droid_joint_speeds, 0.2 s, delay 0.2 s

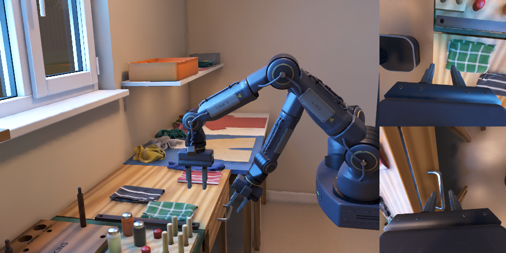R joints -59 78 -37 107 4 -9 -48, 481 7 708, 53 0 -85, -85 0 -53, 31. L joints -14 47 -21 73 -6 61 -88, 577 216 876, 0 0 -100, 100 0 0, 40. Torso joints 466. Base. Camera 290 1355 1353, 25 -94 -23, -97 -25 -4

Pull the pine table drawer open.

[0.05, 0.06, 0.01, -0.06, 0.00, -0.02, 0.00, 0.72, 0.00, 0.00, 0.00, 0.00, 0.00, 0.00, 0.00, 0.63, 0.000, 0.000, 0.000, 0.00]
